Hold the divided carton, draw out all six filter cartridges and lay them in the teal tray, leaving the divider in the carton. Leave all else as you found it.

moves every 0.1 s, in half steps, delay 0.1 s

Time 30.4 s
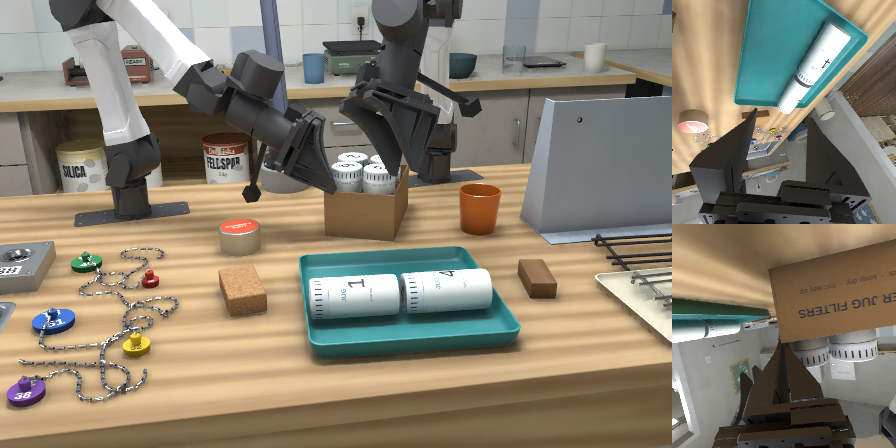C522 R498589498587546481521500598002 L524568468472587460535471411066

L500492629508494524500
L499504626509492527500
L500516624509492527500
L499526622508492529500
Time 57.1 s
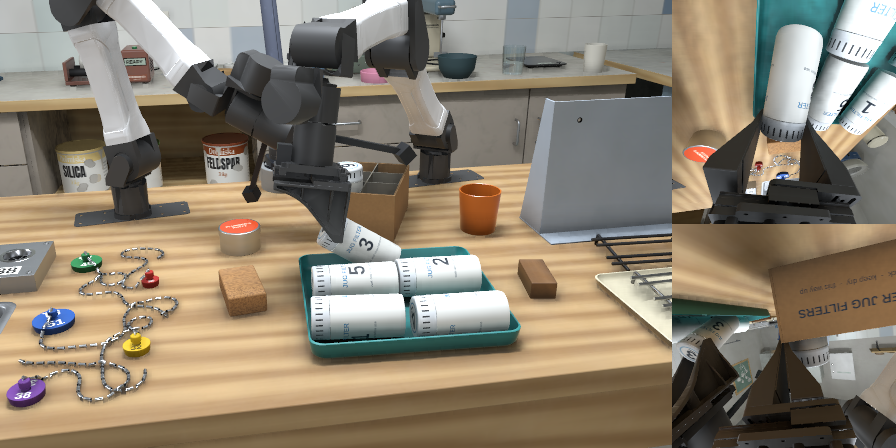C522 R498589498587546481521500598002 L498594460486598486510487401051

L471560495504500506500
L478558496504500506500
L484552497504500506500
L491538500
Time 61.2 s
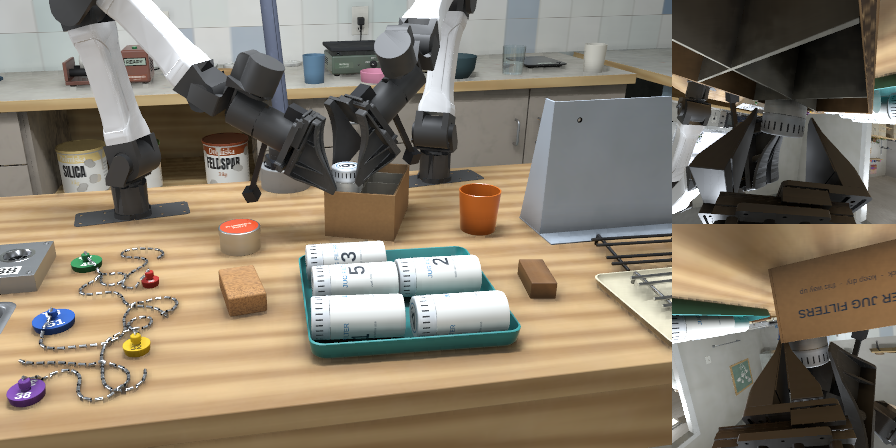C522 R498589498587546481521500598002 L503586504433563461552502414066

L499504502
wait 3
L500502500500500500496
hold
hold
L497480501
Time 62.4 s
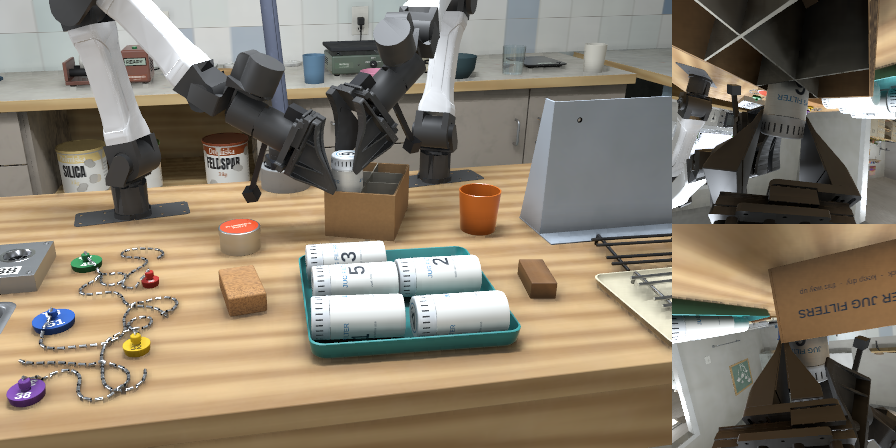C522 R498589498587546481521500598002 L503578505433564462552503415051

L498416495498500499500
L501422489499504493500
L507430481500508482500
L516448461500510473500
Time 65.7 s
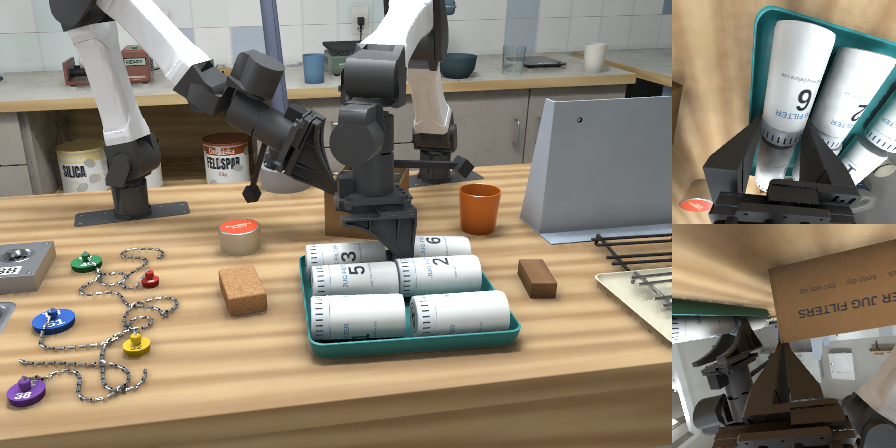C522 R498589498587546481521500598002 L524602462501600495510495401051

hold
R497508501501502503510 L499520506504500500511
hold
R496508498
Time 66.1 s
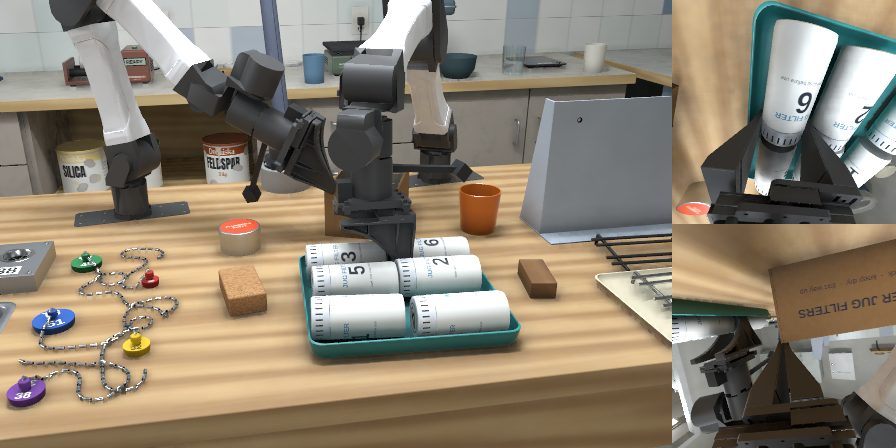C522 R498589498587546481522500598012 L524603462501600495510495401062

hold
R494502504 L498502504
R488492506 L499480502500500500500
R479478507 L496456503
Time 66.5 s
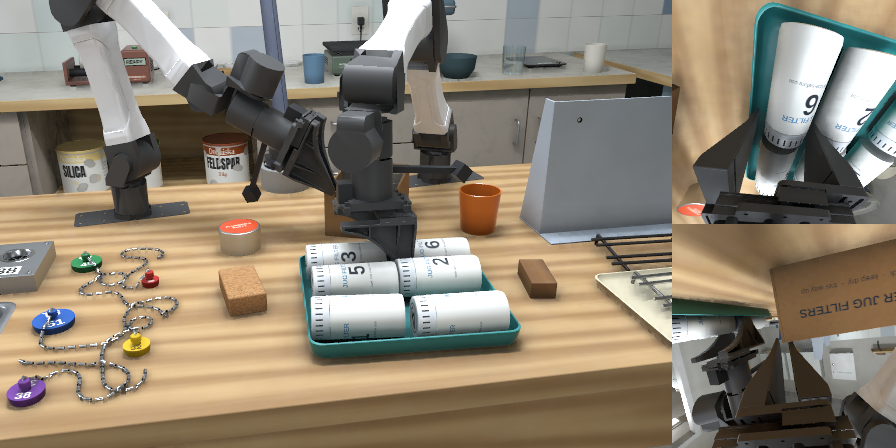C522 R497589498586547481522500598012 L524601463502600495510495401062

R473464509 L499436506497500501500
R467448508500500500533 L501418521495500502500
R458436509 L507408541492500503500
R455434510 L511404556489500504500
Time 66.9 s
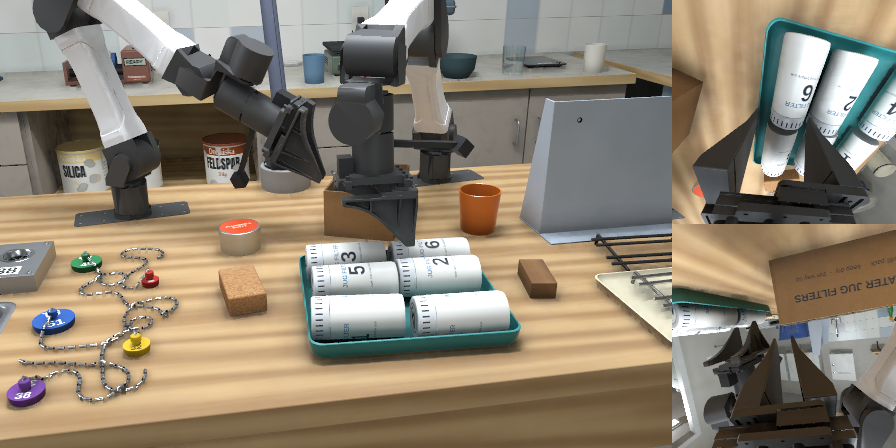C522 R491581500586548481522500598041 L525589466501600494510494401062

R458444509 L514408567492500503500
R471462506 L513420564495500502500
R483480503 L511438554497500501500
L509462537498500499500
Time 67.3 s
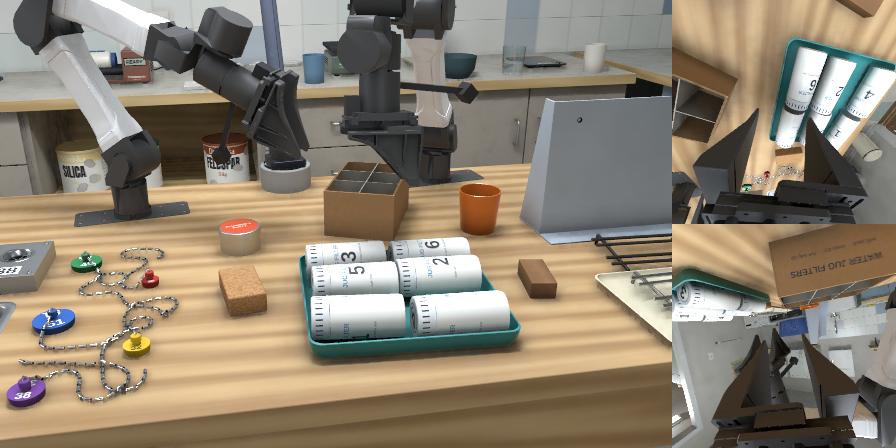C522 R485573501586548481522500598045 L527574477499599488510488401062

L505480522
hold
hold
hold
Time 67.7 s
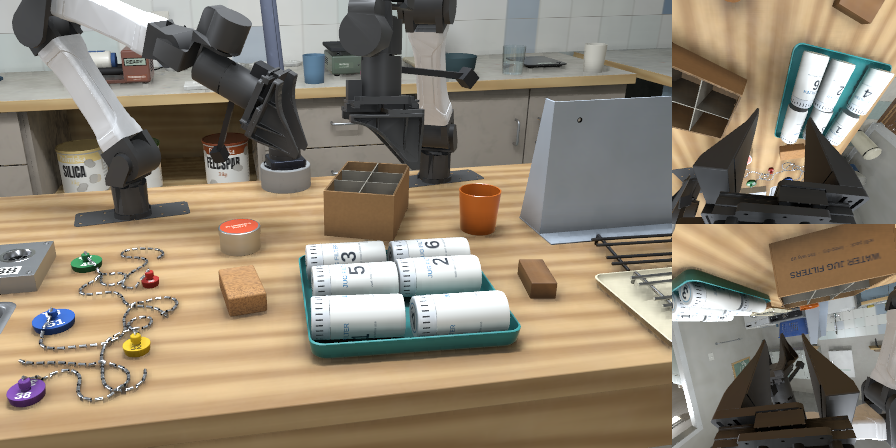C522 R485573502586548481522500598045 L527572479499599488510488401062

hold
hold
hold
hold
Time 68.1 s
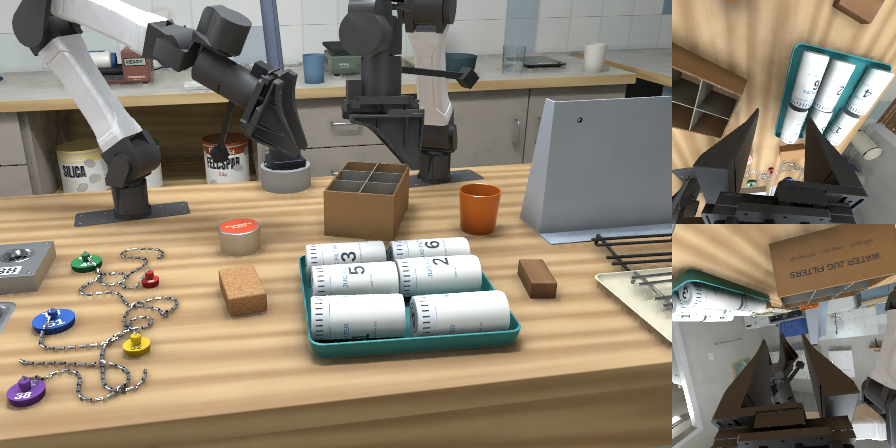C522 R485573502586548481522500598045 L527572479499599488510488401062

hold
hold
hold
hold
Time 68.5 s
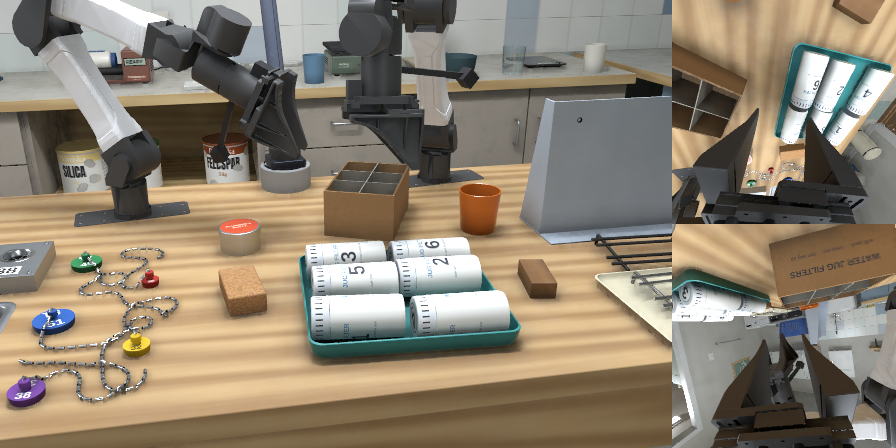C522 R485573502586548481522500598045 L527572479499599488510488401062

done
